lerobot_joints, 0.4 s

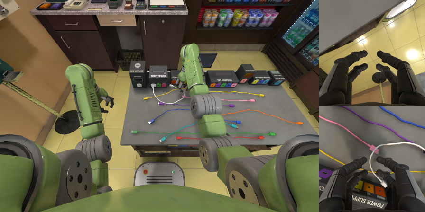R joints -4 31 50 21 127 136 19, 622 -165 53, -9 -4 -100, -40 92 0, 21, tips 18 -18 147, 18 18 147, -18 19 147, -18 -19 147. L joints 18 -23 90 50 106 165 57, 452 312 80, -2 -3 -100, -87 50 0, 21, tips 18 18 147, 18 -18 146, -18 -18 147, -18 18 147. Torso joints 640. Base. Head 0 58. Camera 103 1 660, 53 0 -85, 0 -100 0
{"right_j1.pos": -4.2, "right_j2.pos": 30.6, "right_j3.pos": 50.2, "right_j4.pos": 21.0, "right_j5.pos": 127.1, "right_j6.pos": 136.1, "right_j7.pos": 18.9, "right_grip.pos": 16, "right_thumb_x.pos": 18.2, "right_thumb_y.pos": -18.3, "right_thumb_z.pos": 146.7, "right_index_x.pos": 18.4, "right_index_y.pos": 18.4, "right_index_z.pos": 146.7, "right_middle_x.pos": -18.4, "right_middle_y.pos": 18.6, "right_middle_z.pos": 146.5, "right_ring_x.pos": -18.4, "right_ring_y.pos": -18.6, "right_ring_z.pos": 146.5, "left_j1.pos": 18.0, "left_j2.pos": -22.7, "left_j3.pos": 90.0, "left_j4.pos": 49.6, "left_j5.pos": 106.3, "left_j6.pos": 165.0, "left_j7.pos": 57.3, "left_grip.pos": 17, "left_thumb_x.pos": 18.4, "left_thumb_y.pos": 18.4, "left_thumb_z.pos": 146.8, "left_index_x.pos": 18.4, "left_index_y.pos": -18.4, "left_index_z.pos": 146.4, "left_middle_x.pos": -18.4, "left_middle_y.pos": -18.0, "left_middle_z.pos": 146.6, "left_ring_x.pos": -18.4, "left_ring_y.pos": 18.0, "left_ring_z.pos": 146.6, "t1.pos": 639.6, "forward.pos": 0.0, "left.pos": 0.0, "turn_left.pos": 0.0, "pan.pos": 0.0, "tilt.pos": 58.0}

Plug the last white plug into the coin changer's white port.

{"right_j1.pos": -3.8, "right_j2.pos": 30.2, "right_j3.pos": 44.6, "right_j4.pos": 24.8, "right_j5.pos": 130.7, "right_j6.pos": 131.2, "right_j7.pos": 23.8, "right_grip.pos": 17, "right_thumb_x.pos": 18.2, "right_thumb_y.pos": -18.3, "right_thumb_z.pos": 146.7, "right_index_x.pos": 18.4, "right_index_y.pos": 18.2, "right_index_z.pos": 147.1, "right_middle_x.pos": -18.4, "right_middle_y.pos": 18.5, "right_middle_z.pos": 146.6, "right_ring_x.pos": -18.4, "right_ring_y.pos": -18.3, "right_ring_z.pos": 146.4, "left_j1.pos": 18.0, "left_j2.pos": -22.7, "left_j3.pos": 90.0, "left_j4.pos": 49.7, "left_j5.pos": 106.3, "left_j6.pos": 165.0, "left_j7.pos": 57.3, "left_grip.pos": 17, "left_thumb_x.pos": 18.4, "left_thumb_y.pos": 19.0, "left_thumb_z.pos": 146.4, "left_index_x.pos": 18.4, "left_index_y.pos": -18.8, "left_index_z.pos": 146.5, "left_middle_x.pos": -18.4, "left_middle_y.pos": -18.4, "left_middle_z.pos": 146.7, "left_ring_x.pos": -18.4, "left_ring_y.pos": 18.4, "left_ring_z.pos": 146.7, "t1.pos": 639.6, "forward.pos": -0.2, "left.pos": 0.0, "turn_left.pos": 0.0, "pan.pos": -0.2, "tilt.pos": 57.9}
